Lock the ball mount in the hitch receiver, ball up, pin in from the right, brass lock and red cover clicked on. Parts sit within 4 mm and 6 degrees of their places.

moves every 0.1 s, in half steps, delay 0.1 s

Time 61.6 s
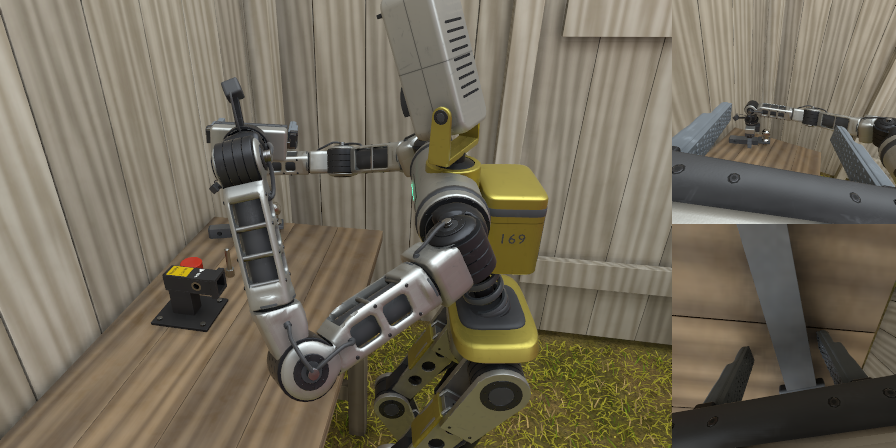C527 R426679580499600500490500600070e498621575 L462560461497507600600509503110e482622381

hold
hold
R500498500498500500460
R500498500498500500460
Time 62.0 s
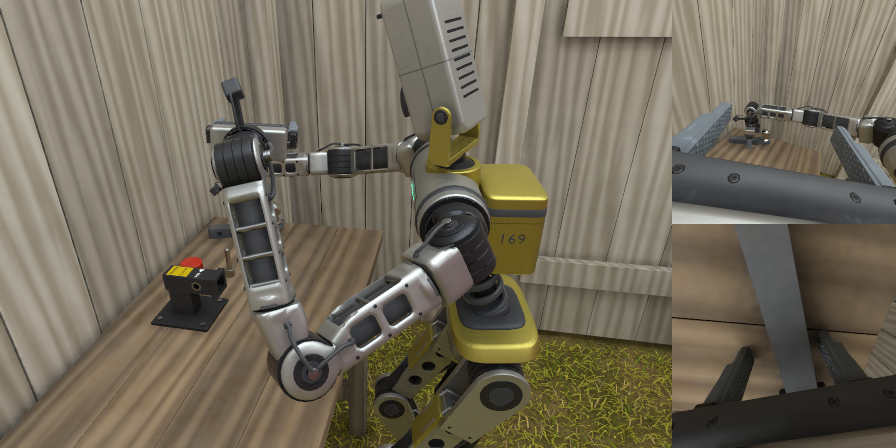C527 R426680580499600500490500600070e498622575 L462560461497507600600509503110e482622381

R500500500500500500460
R498500490500498500468
hold
hold
hold
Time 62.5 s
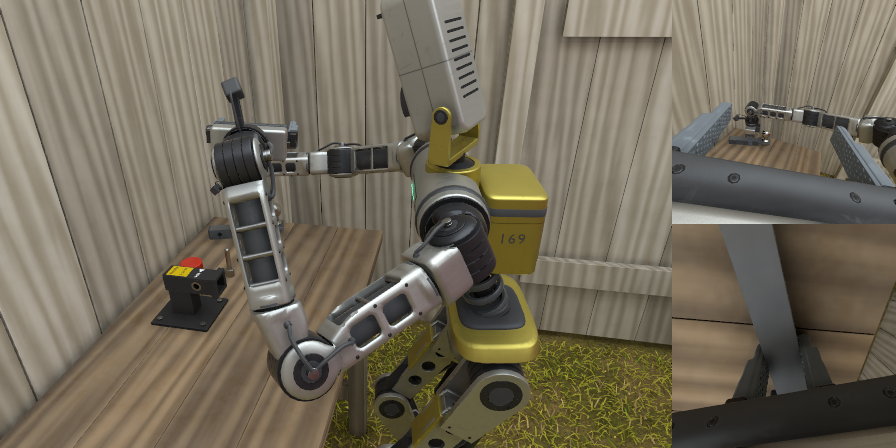C527 R426680581499600500490500600031e498622575 L462560461497507600600509503110e482622381

hold
R517494479 L504524498496500500500
R538490466 L510550498490502500491
R556490459 L518576497484502499500
R564490457 L524594497480502497488
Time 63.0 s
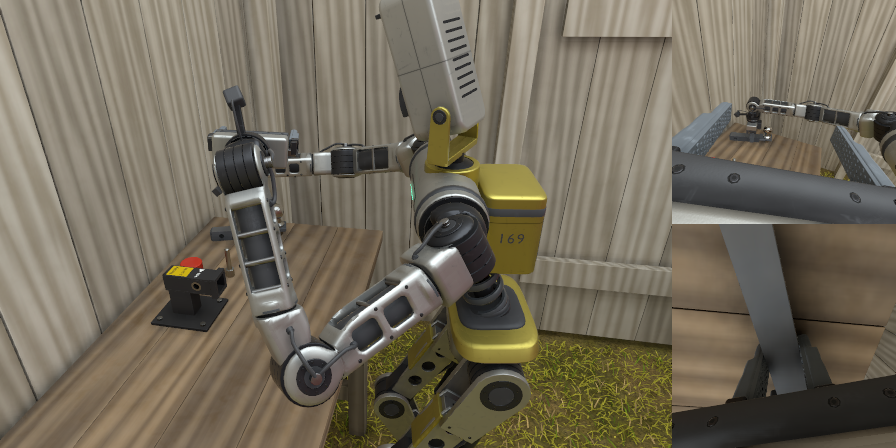C527 R430680578499600500490500600031e502623579 L462566461497511599600508502103e484624380

R566490453498502498500 L524606497480504497500
R562490449498506498500 L524610499480504497491
R557490445500510498500 L524610499478502499500
R553490440500514500500 L524608499478502499491
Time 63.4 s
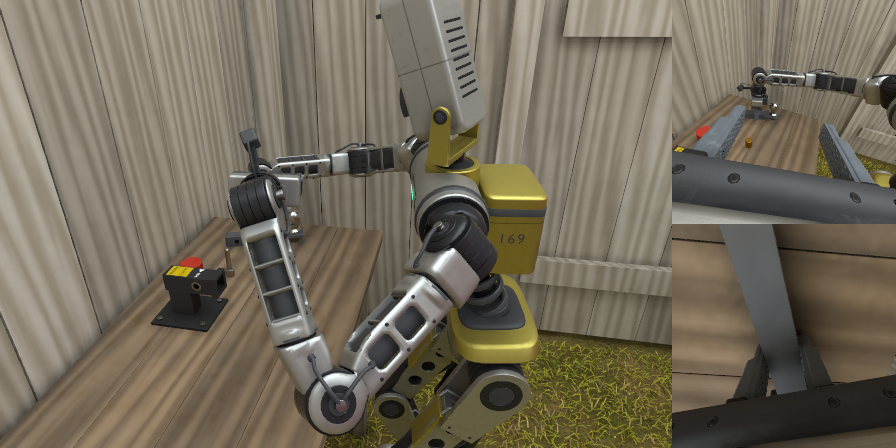C527 R443679568500600500493500600031e513626587 L467588461500525597600506499082e493633374

R549490438500518500500 L524610499478502497500e547534484
R547490436498520500500 L524610501480500497493
R545490436498520500500 L524608501480500497500
R543490434500518500500 L524608499478502497500
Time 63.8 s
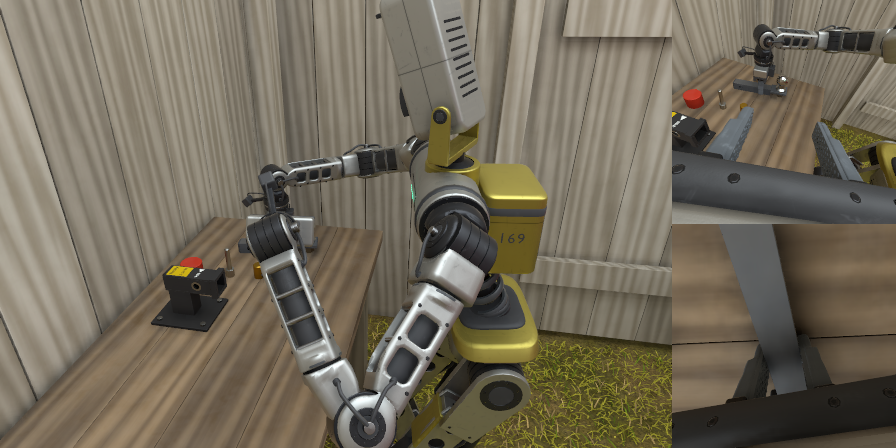C527 R454679555500600500506500600031e518628589 L472612461501540592600505497066e503641370

R543490434500516500500e500520490 L522608499478502497500
R545490434500514500500 L522608499478500497500
R545490434498510500500 L524604501478500497500
R545490434500506500500 L522596499480500497500
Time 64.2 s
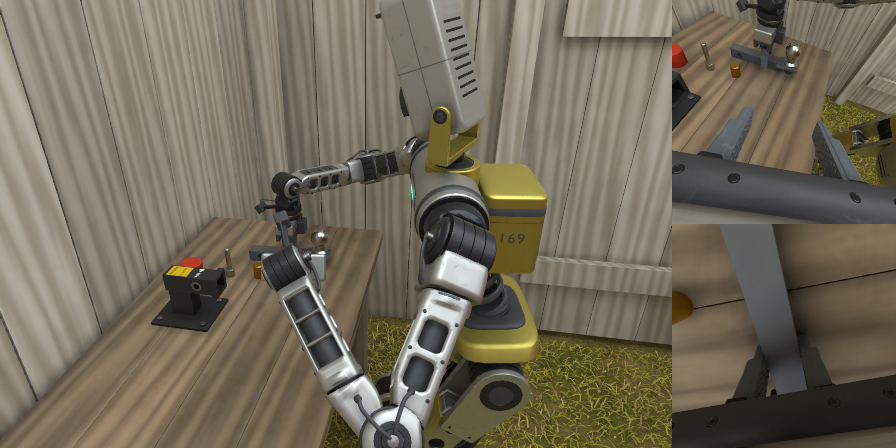C527 R463679541499600500519500598031e519632587 L476636461502554584600502496066e513645367

R545492434 L518576499484500499500
R541492434500502500500 L512550499488500499500
R533492431e473514473 L506524498
R523492427e459502468 L502508498
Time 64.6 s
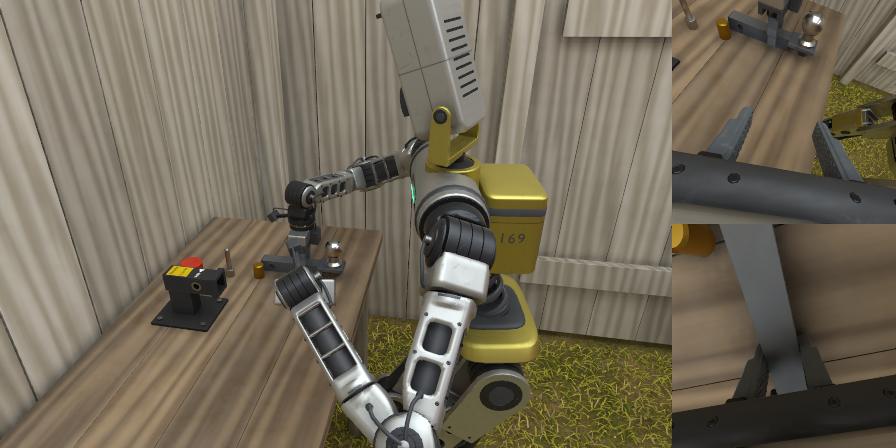C527 R472679527499600500522500597031e517636583 L480652461503563577600500496066e518646366

R508492424e448496459
R492492424e442492453
R480492425e443494445
R472492425498500500500e445490441
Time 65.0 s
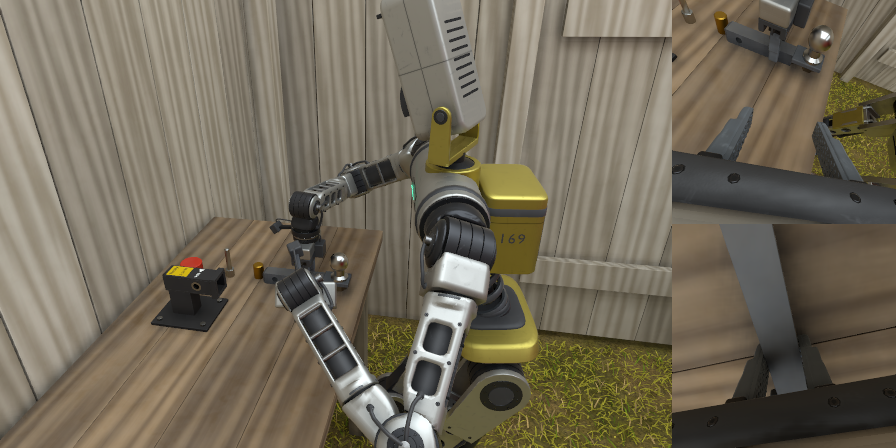C527 R474679511500600500522500597031e506636575 L480653461503564577600500496066e518647366

R467492428e447482441
R465492428e453486438
R465492428
R465492428
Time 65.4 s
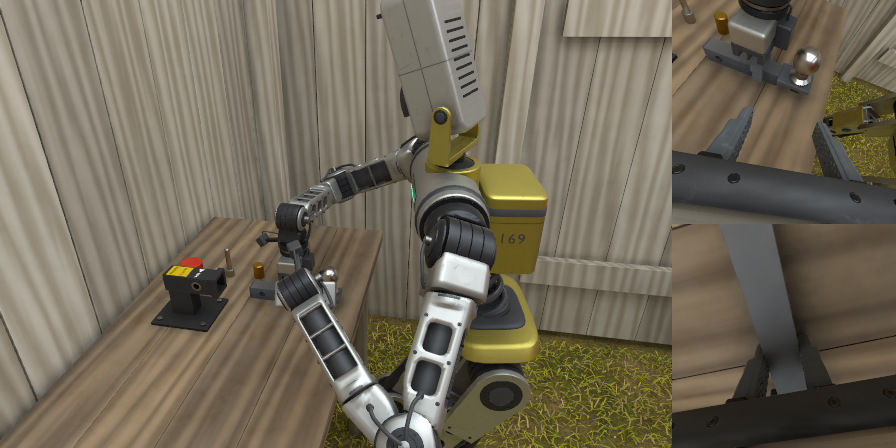C527 R468679496500600500522500597031e495634562 L480653461503564577600500496066e518647366

R463492428
R463494430
R469498442
R476500453
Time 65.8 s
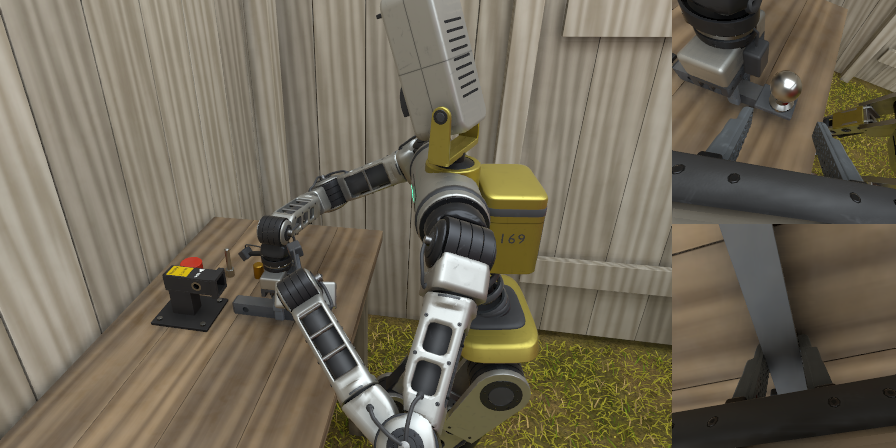C527 R459679480500600500522500598031e488633544 L480653461503564577600500496066e518647366

R487502475
R496502492
hold
L500500500
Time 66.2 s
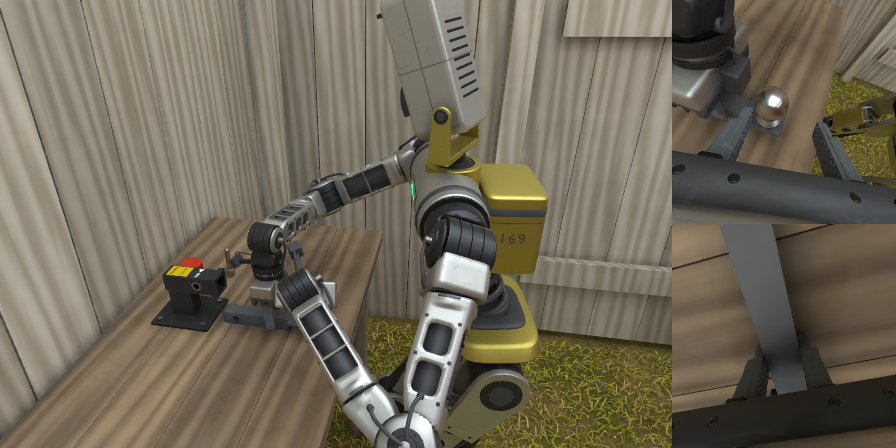C527 R457679475500600500522500597031e487632540 L480653461503564577600500496066e518647366

R500502500500500500514 L498502500500500500497
R500502500500500500510 L492506508
L483512517498502500500
L481520527
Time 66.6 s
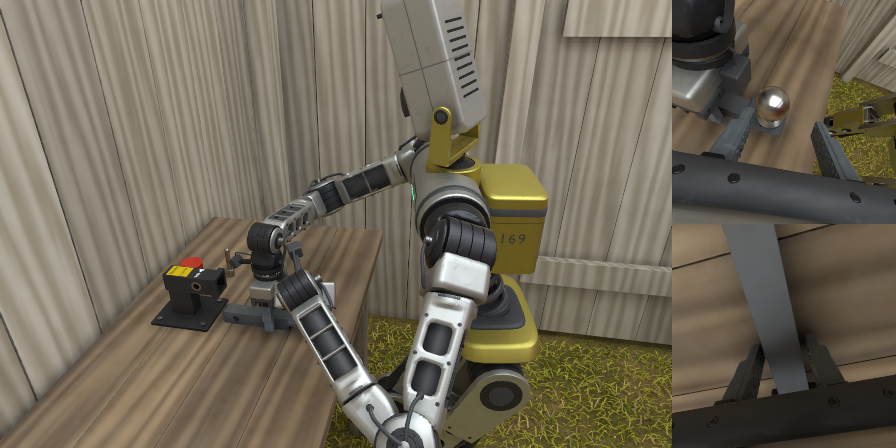C527 R457679475500600500522500598042e487632540 L480654462503564577600500496063e518647366

L482528533
R494500504 L490528532
R488500503 L499522526
R486496497 L505522524
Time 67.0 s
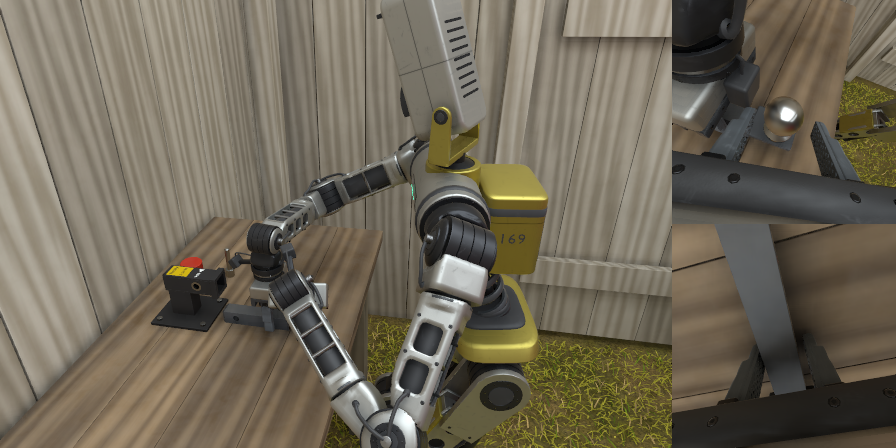C527 R456680476500600500522500598041e487633541 L476659468503565576600500495063e514651372

R484494495500500500500 L507522522
L499514518
L502508510
R500498502
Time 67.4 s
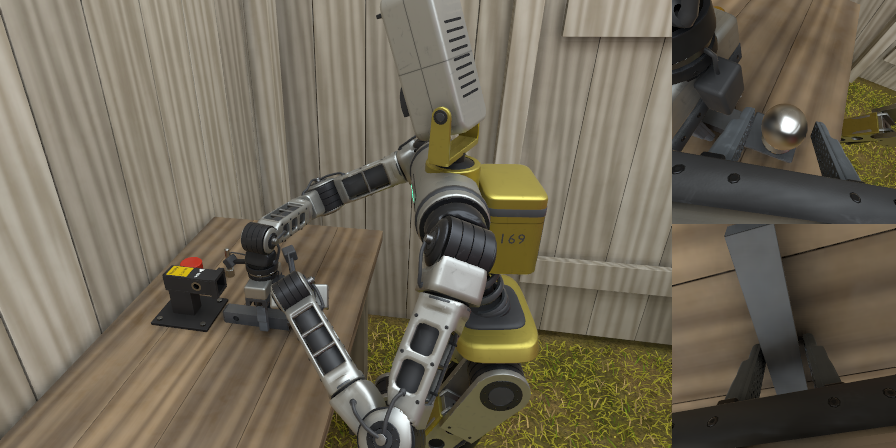C527 R454680476500600499521501598041e486632540 L476662472504565576600500495063e513653375

L500502500
hold
R500500500500500500460 L500500500500500500460
R500500500500500500460 L500500500500500500460
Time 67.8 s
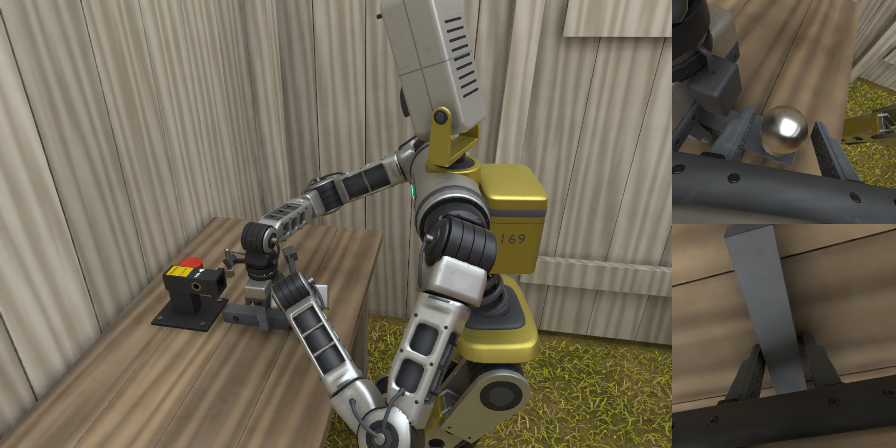C527 R454679476500600500521500598041e486632540 L477663473504565576600500495063e513654376

R500500500500500500469 L500500500500500500460
L500500500500500500490
L500500500500500500490
L500500500500500500490
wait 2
R508484498 L508484498
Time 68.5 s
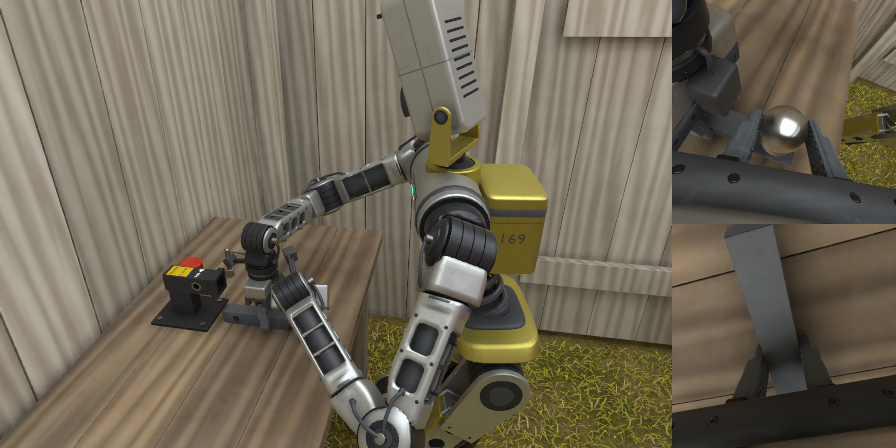C527 R454679476500600500522500598031e486632540 L477663473504565576600500495047e513654376

R514468497 L514466497
R516448497 L516446497
R512438499e488466507 L514440499
R506432502e484454509 L508434498
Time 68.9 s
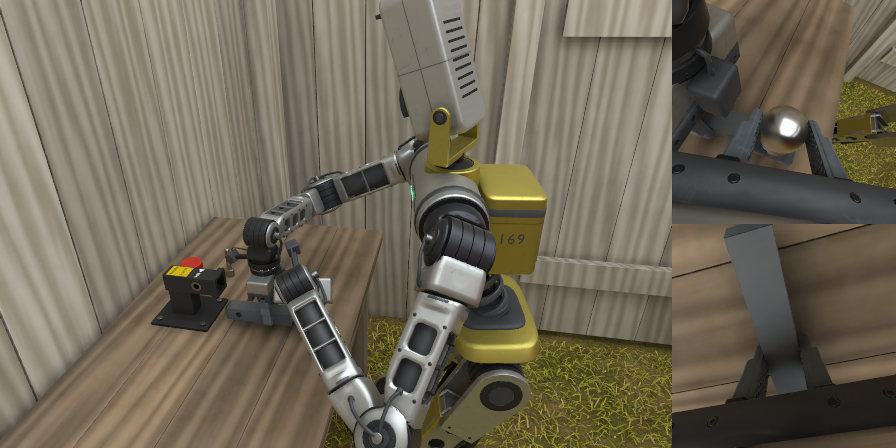C527 R456675475501600500522500598031e486630540 L479658472504565576600499495047e512652375

R500434504e483446511 L502436500
R498442504e485446511 L500446502e473492511
R498454504e489452514 L500458502502500502500
R500470502e494470508 L502474500
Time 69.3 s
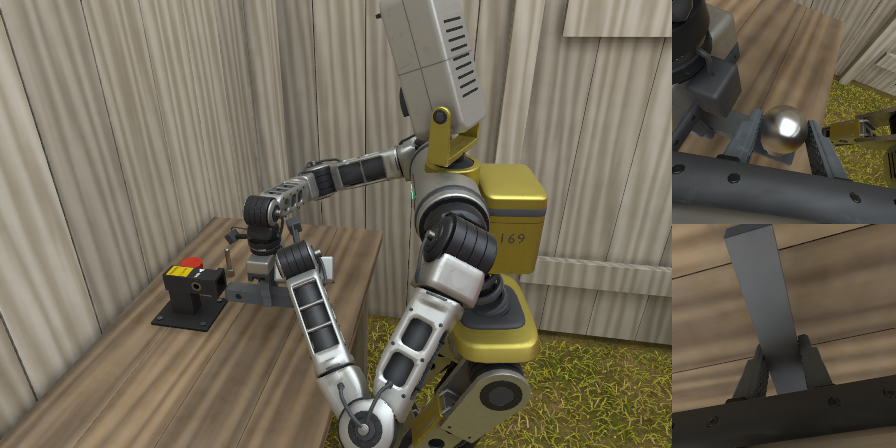C527 R457663475501600500522500598031e482620542 L480646473504565576600499495047e505650377

Re498486504
hold
hold
R498492502 L500494498
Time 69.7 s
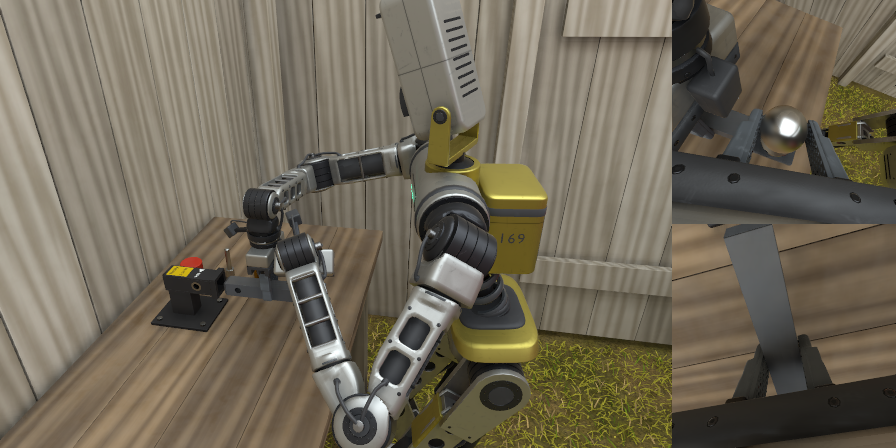C527 R457660476500600500522500598031e482617543 L480643473504565576600500495047e504649378

R494492502500500502500 L496494500
R490490502500500504500 L492494500500500504500
R488490501 L492494500
R490490504500500504500 L492494500
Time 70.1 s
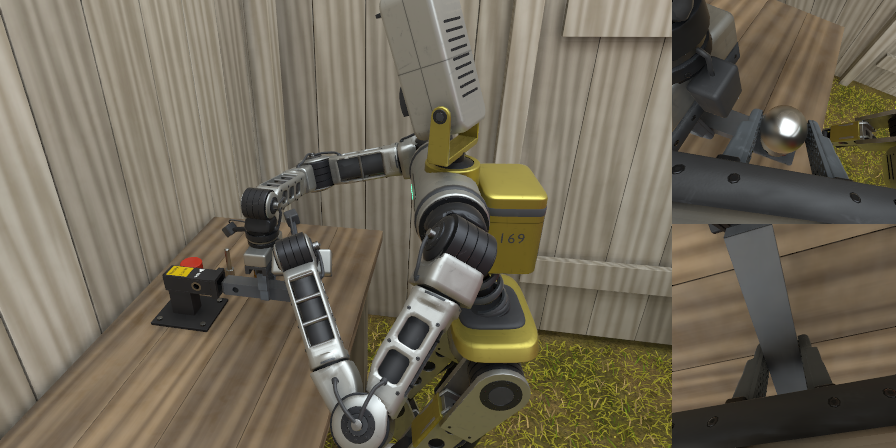C527 R455660476499600500522500598031e482616543 L478643473503565576600501495047e503649378

R490492504 L490496502
R488492503 L490496502502500502500
R488492501 L490494500
R490492502 L492494500
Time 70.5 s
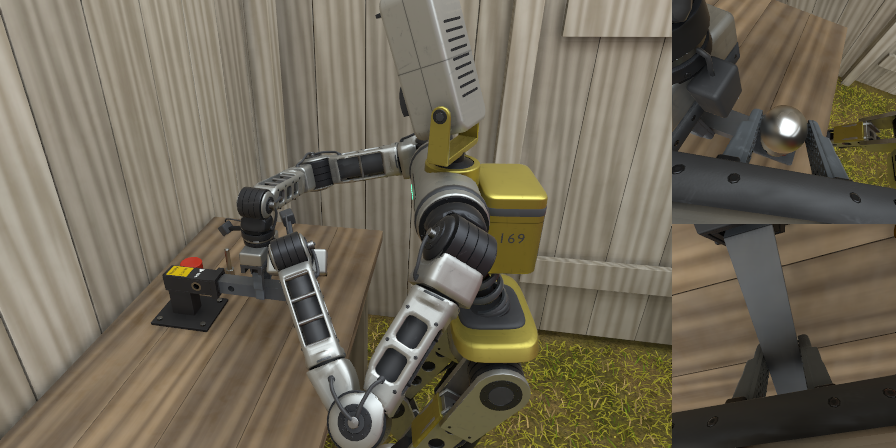C527 R453660477499600500522500597031e481616543 L476643474503565576600501495047e502649379

R492492502 L494494500
hold
hold
hold
R482492505 L484494503
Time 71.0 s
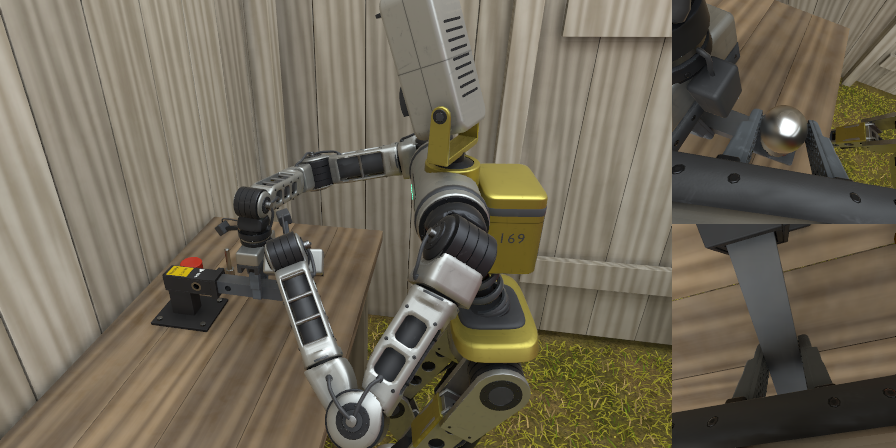C527 R451660477499600500522501597031e481615542 L475643474503565576600501495047e501649380

R461492510 L464494506
R451492512 L453494510
R451492512 L453494510
R451490512 L454492508
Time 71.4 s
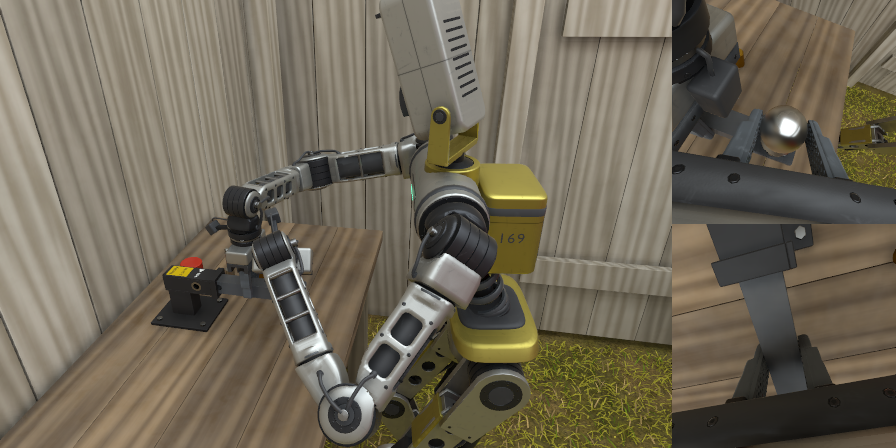C527 R445660478499600500522500597031e481614541 L468643476503565576600501495047e498648383

R453490510 L456492508
R464490508 L466494506
R476490507 L478494503
R488490503 L490492502500500500500
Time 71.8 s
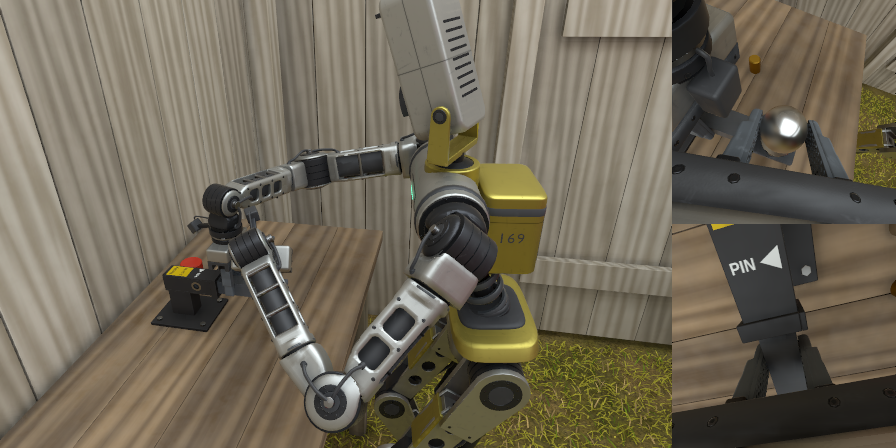C527 R434660481499600500522500597031e480612537 L457643478503565576600501495047e493646388

hold
L502494498
hold
R502498500500500502528 L504500498502500500519
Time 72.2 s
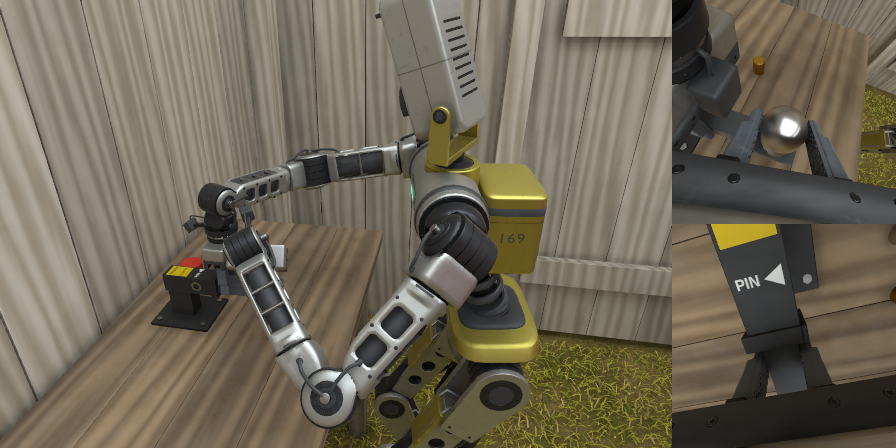C527 R433660481499600500522501597031e480612537 L456643478503565576600501495047e492646388

hold
L502496500500500500500
hold
hold
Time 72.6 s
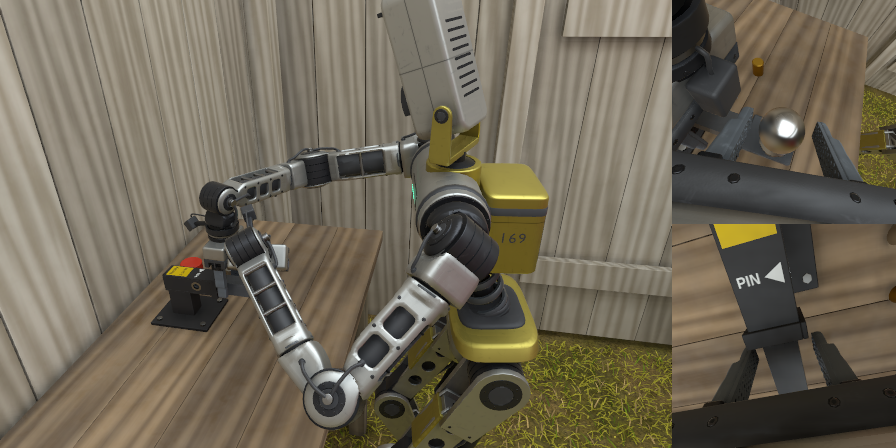C527 R433659481498600499522501597059e480611537 L457643478503565576600502495066e493646388

hold
hold
hold
R500474500 L499484480
R500446502498498500500 L500466460
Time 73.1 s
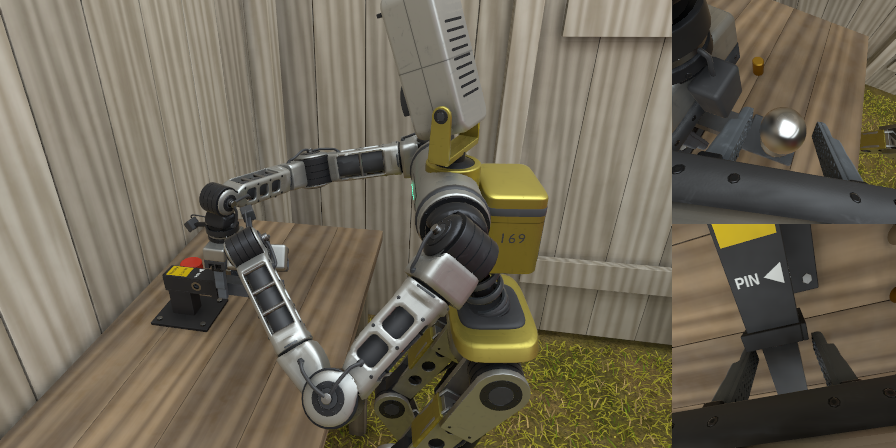C527 R433659481498600500522501597059e480612537 L457643478503565576600501495066e492646388

R500426508496492504500 L505448444494496496500
R497424520494486510500 L511442442486492489500e483462477
R494442532491480516500 L518448455479490483500
R494470540489474520500 L523460473475488479500
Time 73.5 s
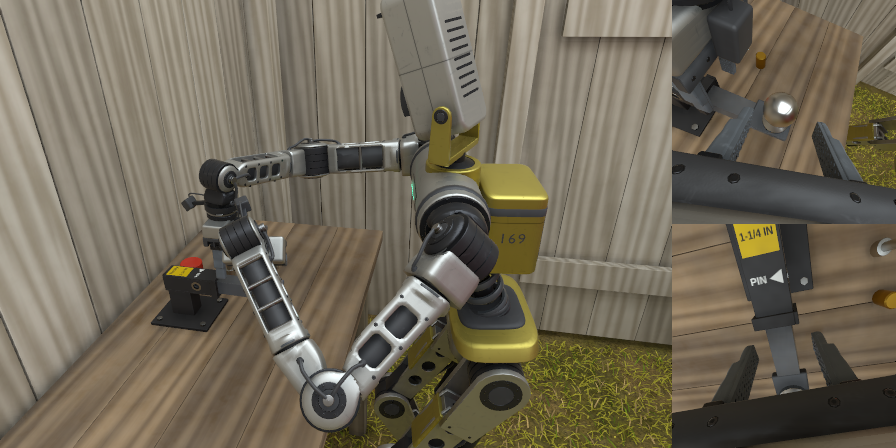C527 R433644484493600495515506599059e480605544 L458632466504570572600496499066e489637382

R492492544487472521500 L525470485473486477500
R492500544485472521500 L526474491471486477500e466436500
R492502540485472521500 L526476495471488477500e468422492
R492504540487472521500 L524478495473486479500e472418497
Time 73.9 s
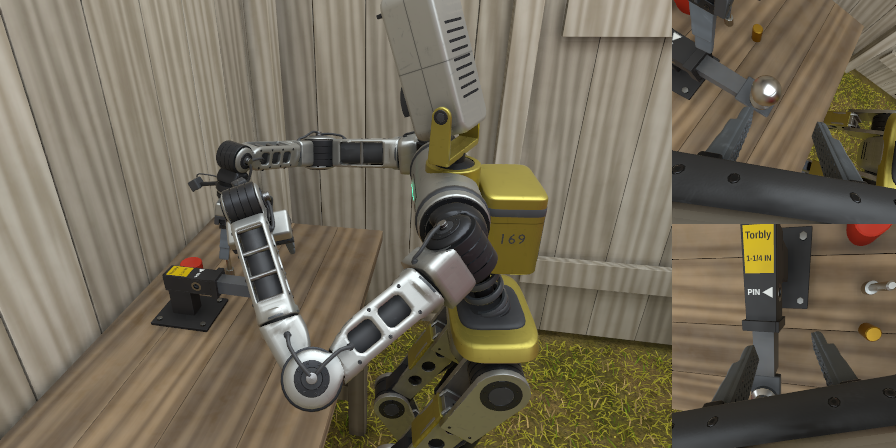C527 R432642492481597485495515599059e484607556 L463626463509580559598482510066e484629383

R492506538487472521500 L520482499473486479500e476424501
R492506538485472521500 L514484501473488477500e475424513
R492506536485472521500 L506486506471488477500e475430523
R492506536487472521500 L498490510471488479500e477432531
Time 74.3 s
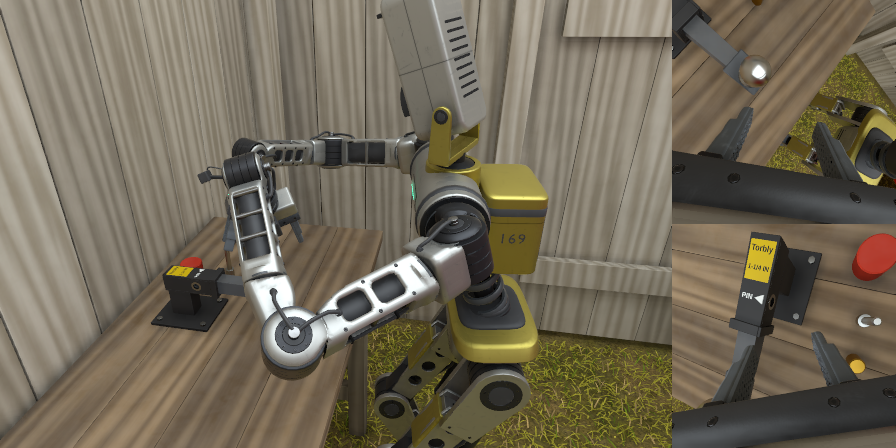C527 R430643502469589467468523592059e494614573 L468621463520590540591468526066e477608384

R492508534487470521500 L485496513471488479500e478436535
R490508532485470521503 L473502517471488479500e480438545
R490510532485472521500 L457510524471490479500e477444565
R490508534487472521500 L442514531471492481500e478444583
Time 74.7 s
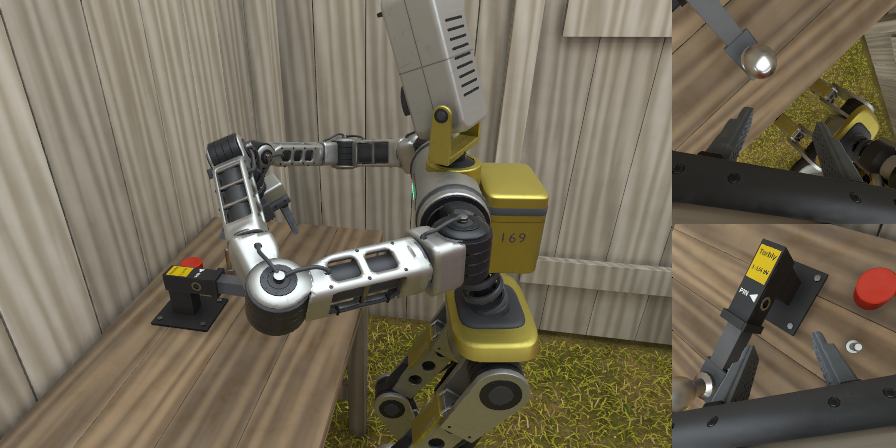C527 R428644508464581453448524582062e501617579 L465621466530592524583462540066e474598391

R492510532487474519500 L434522535473492483500e481450597
R493508528487476519500 L428526537477494487500e487460609
R495510526489476518500 L432530541480494493500e495480612
R495510526489478518500 L440536547486492499500
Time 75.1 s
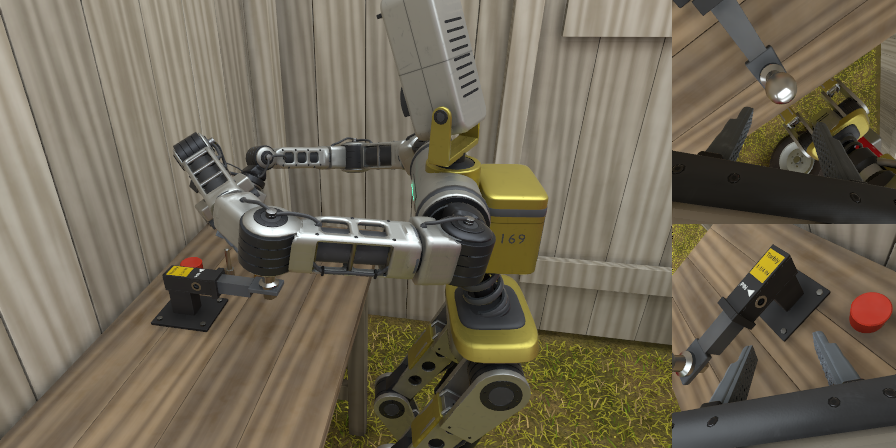C527 R427646515463570439430522567062e508622584 L451625473542590507575461553066e470587412

R495512526489478518500 L445542553490492504500
R495514530489474520500 L457552566495490514500
R494516534487472521500 L470560579501486526500
R494516534487472521500 L484560575506486532500
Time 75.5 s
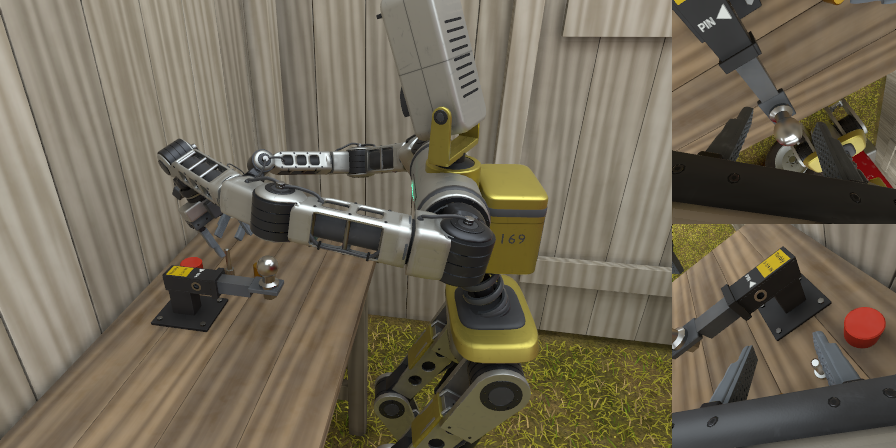C527 R425649521466560427416516552062e511626585 L439634485539592502572468561066e471589435

R494518534487470521500 L497554570512488535500
R494518534487472521500 L507548560516490537500
R497518530489474520500 L513542557516492537500
R497512524491480516500 L515538555516492535500
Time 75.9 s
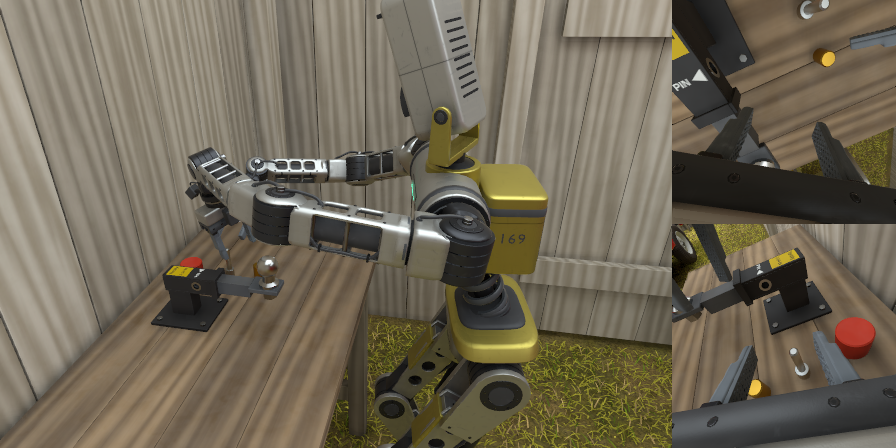C527 R424653528475547415405507532062e510631581 L438645499515598511572482567066e470591434

R497506516494488510500 L517536555516490533500
R500504508498494504500 L518536553516490533500
L516534551516492533500
R500500498 L516532549515492531500
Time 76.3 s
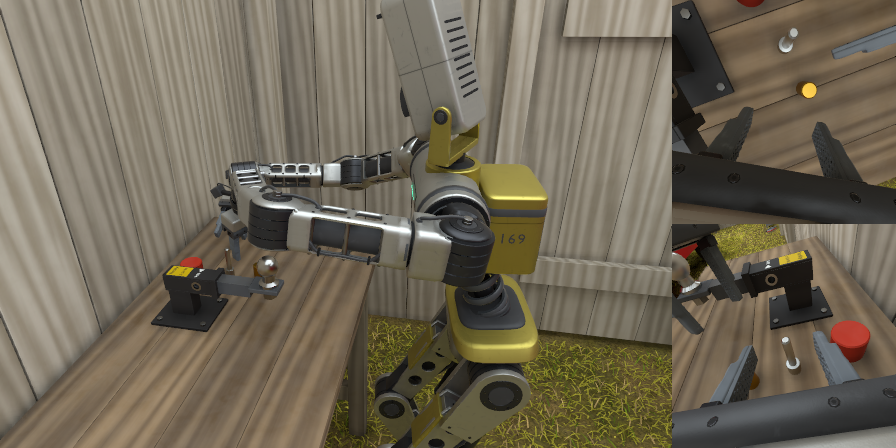C527 R424654532481541411402500521062e507632578 L442654512485596524570494571066e470592431

L514528543513494529500
L510520533511496521500
L507512520507496512500
L504506508
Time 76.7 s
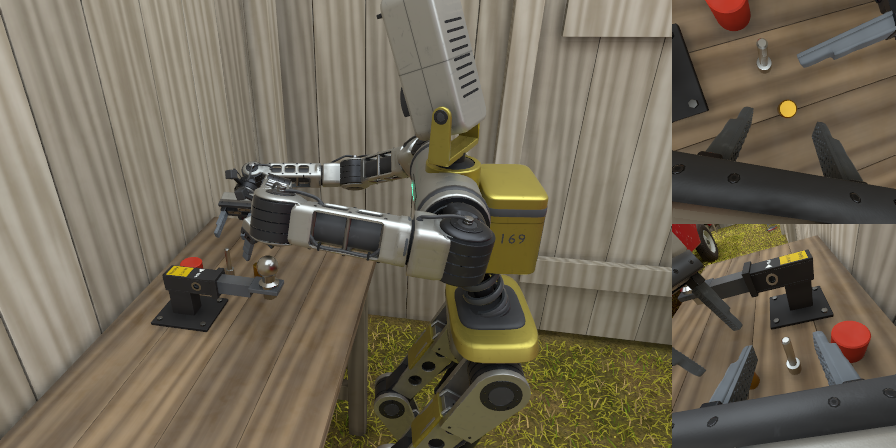C527 R424654532481541411402500521062e507632578 L444659520468590531568500573066e470592434

hold
L500500500
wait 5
R502500500
hold
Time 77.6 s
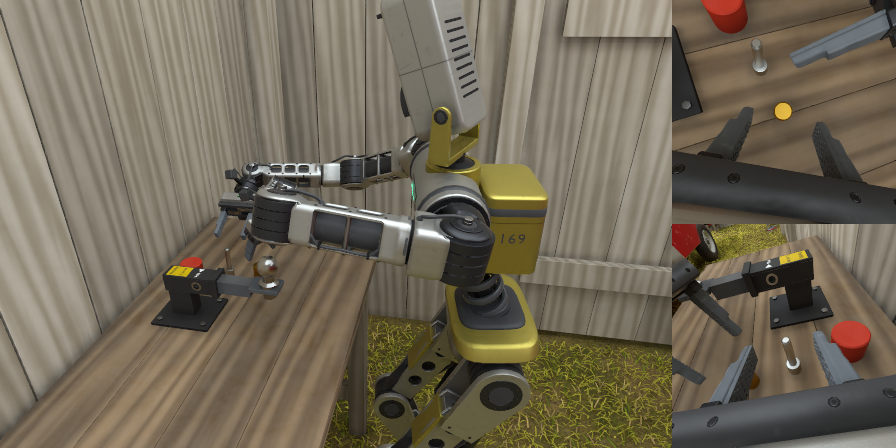C527 R424654532481541411402500521062e507632578 L444660521466589531567500574066e471592435

hold
hold
R498518494
R497538488500502502500
R495556482
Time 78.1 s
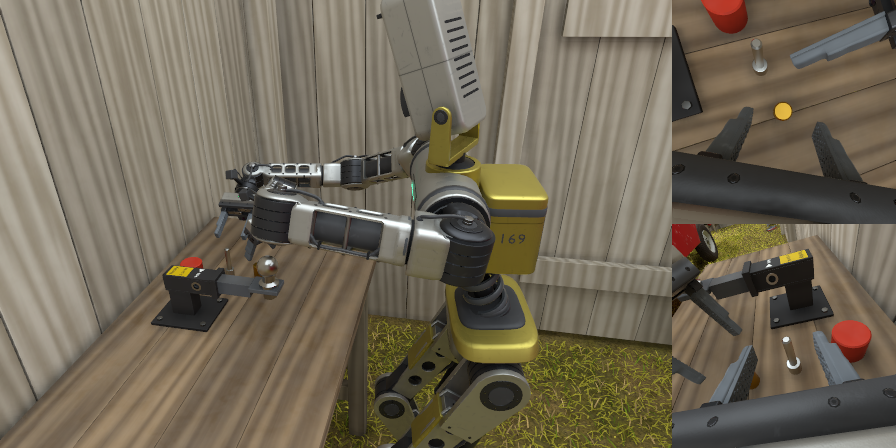C527 R424656532481541411402500521062e507632578 L445660521466588531568500574066e471592435

R493562480
R495562478
R495554482
R497542486
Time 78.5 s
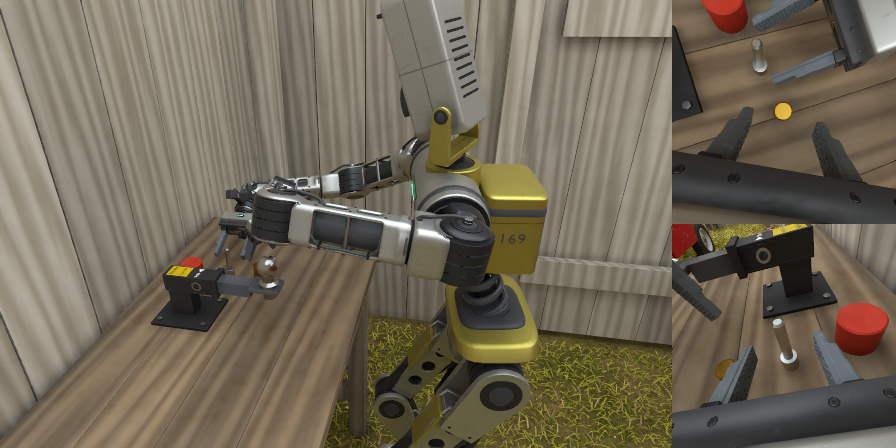C527 R423670527480541411402499522062e505638572 L444660521466589531567500574066e471592435

R498528490
R498520494500500500500
R498516494
R500510496
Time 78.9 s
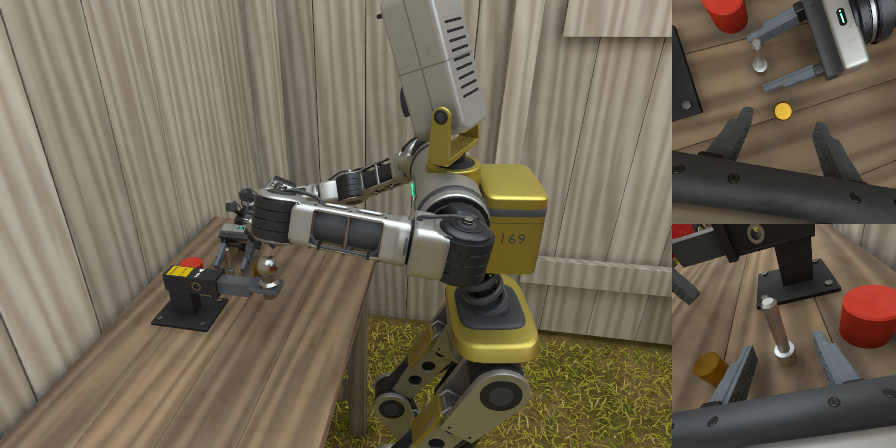C527 R422676525480541411402499522062e504640569 L444660521466589531567500574066e471592435

hold
hold
R498500502500500500460
R498500500500500500460
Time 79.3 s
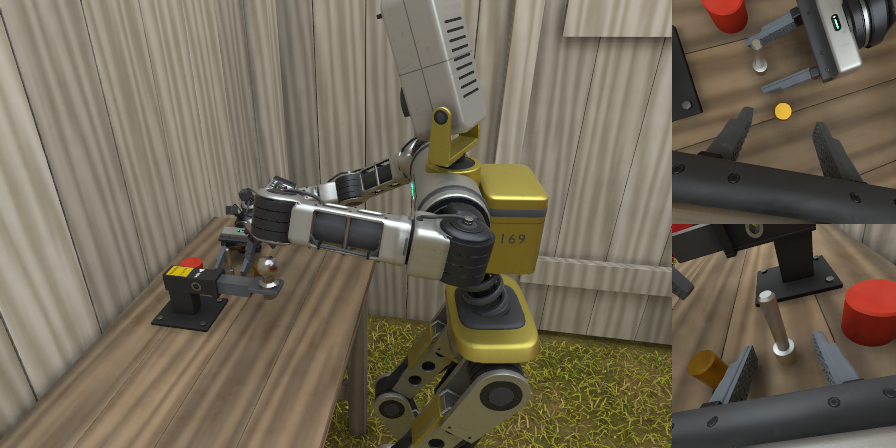C527 R422677524480541411402499522062e504640569 L444660521466589531567500574066e471592435

R500498500500500500460
R502500500500500500477
R500500500
hold
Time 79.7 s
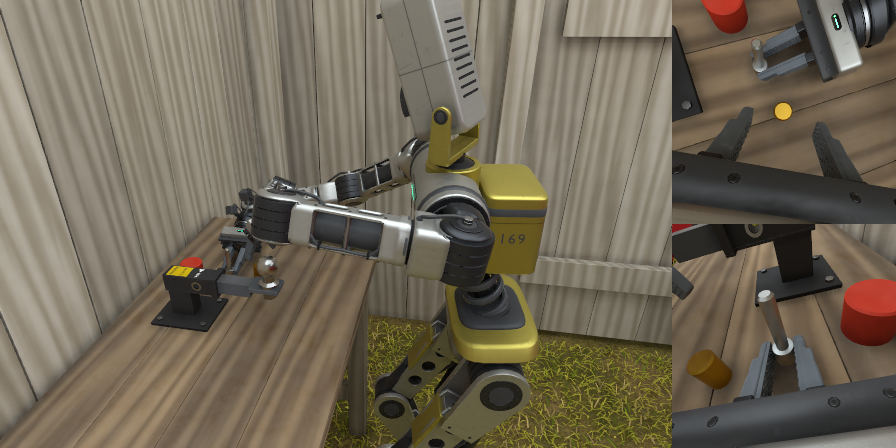C527 R422677525480541411402499522022e504640569 L444660521466589531567500574066e471592435

hold
hold
R500474500
R500448500
R500438500
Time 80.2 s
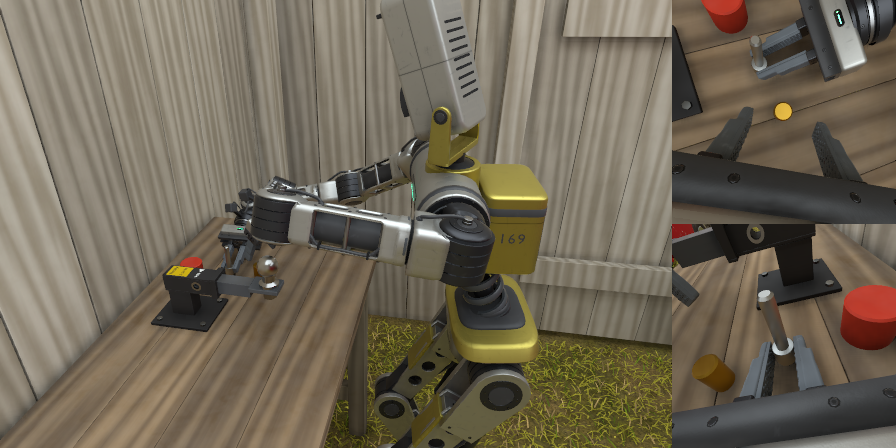C527 R422672525480541411402499522022e505639571 L444660521466589531567500574066e471592435

R500446500
R500468500
R500488500
hold
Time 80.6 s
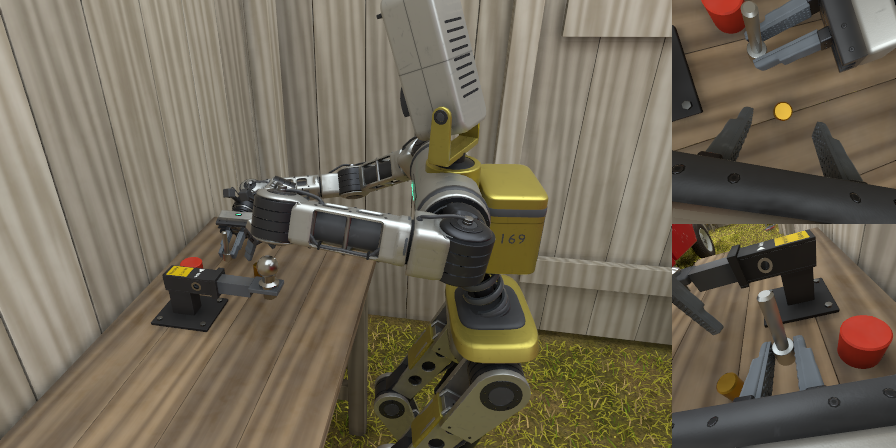C527 R422664524480541411402499522022e506636574 L444660521466589531568500574066e471592435

hold
L496520504e502504508
L492540508502502502500
L489556512
L487558513
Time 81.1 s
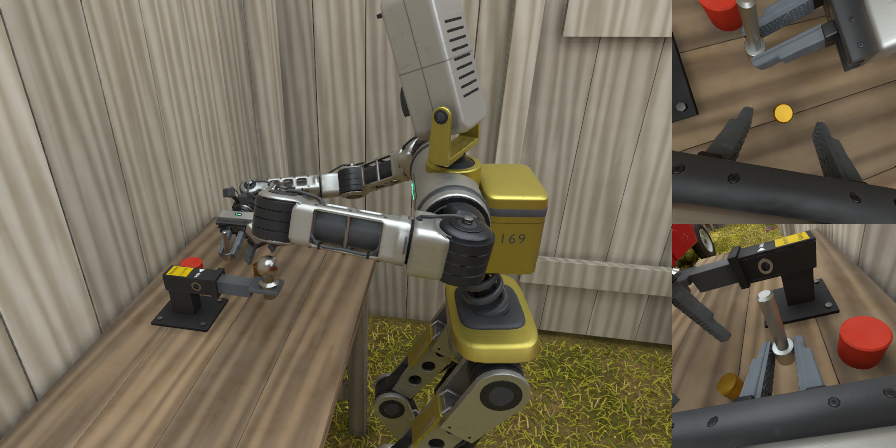C527 R422664524480541411402499522022e505636574 L444664522465588532568500573066e471593436

L489548512
L492534508
L494526504
L496518504
